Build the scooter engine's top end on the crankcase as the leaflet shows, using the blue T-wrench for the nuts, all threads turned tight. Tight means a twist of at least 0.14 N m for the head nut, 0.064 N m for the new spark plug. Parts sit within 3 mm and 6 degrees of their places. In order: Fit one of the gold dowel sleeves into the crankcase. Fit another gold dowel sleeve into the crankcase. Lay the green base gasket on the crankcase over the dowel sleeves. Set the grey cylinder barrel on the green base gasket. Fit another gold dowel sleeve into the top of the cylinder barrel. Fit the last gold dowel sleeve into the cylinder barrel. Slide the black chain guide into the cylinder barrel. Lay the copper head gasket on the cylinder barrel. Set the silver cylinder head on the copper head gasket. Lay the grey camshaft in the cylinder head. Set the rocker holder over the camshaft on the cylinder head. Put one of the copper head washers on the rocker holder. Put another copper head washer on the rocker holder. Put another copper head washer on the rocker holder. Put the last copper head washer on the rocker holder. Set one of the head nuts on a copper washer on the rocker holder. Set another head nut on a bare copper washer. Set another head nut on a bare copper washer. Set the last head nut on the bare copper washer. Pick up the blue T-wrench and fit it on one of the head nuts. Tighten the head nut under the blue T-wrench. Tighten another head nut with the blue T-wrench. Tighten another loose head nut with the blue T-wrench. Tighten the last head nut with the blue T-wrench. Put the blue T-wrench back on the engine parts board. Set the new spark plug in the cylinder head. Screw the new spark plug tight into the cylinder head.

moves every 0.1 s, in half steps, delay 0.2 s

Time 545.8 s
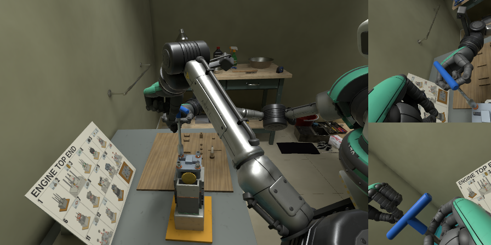C526 R495571392517503401402496483000t519538606i519555606m507545563r490543556l478542551e591596453 L489557376492599515545517412000t512458622i519449625m506456569r490459561l479460555e538555283

R502510502t502515491i503486491e503500506 L490474553
Rt501505497i501495497 L491474549
Rt500499500i500499500 L491478538
Rt500499500i500501500 L496486521502500502500
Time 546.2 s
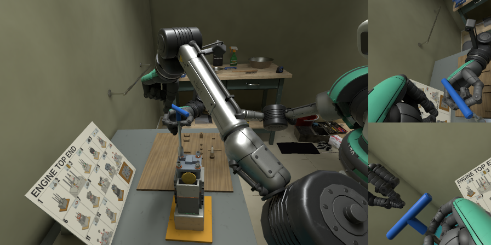C526 R495573392517503401402496483000t519537606i519555607m507545563r490543556l478542551e591597454 L486551388493599515545516412000t512458622i519449625m506456569r490459561l479460555e535550296

R500498498t500499500i500501500
Rt501499500i500502499
hold
hold
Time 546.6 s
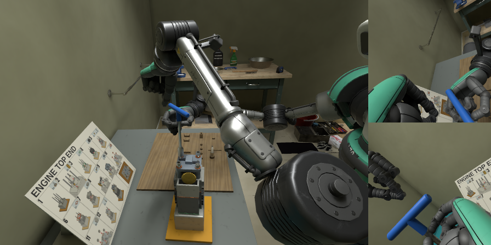C526 R495573392517503401402496483001t518535606i519558607m507545563r490543556l478542551e591597453 L486549390492598516545517412000t512458622i519449625m506456569r490459561l479460555e535549298

hold
hold
hold
R500500500500506498500 L500514500
R500500500497510494500 L500530500
